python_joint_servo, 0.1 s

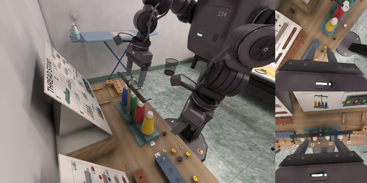R joints 114 4 -111 79 -73 20 163, 540 21 260, 13 0 -99, 3 -100 0, 89. L joints 110 62 -114 106 -66 11 75, 499 258 202, 13 -23 -97, -86 -50 0, 39. Torso joints 773. Base. Camera 766 429 539, -42 -69 -60, -88 48 7
right.servo_j([1.990, 0.070, -1.942, 1.377, -1.274, 0.343, 2.848])
right.gripper.move(0.089)
left.servo_j([1.914, 1.080, -1.992, 1.845, -1.157, 0.191, 1.309])
left.gripper.move(0.039)
torso.move(0.773)
base.move(0.000, 0.000, 0.000)

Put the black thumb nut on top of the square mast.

right.servo_j([2.041, 0.105, -1.923, 1.405, -1.303, 0.373, 2.779])
left.servo_j([1.915, 1.078, -1.991, 1.845, -1.158, 0.192, 1.310])
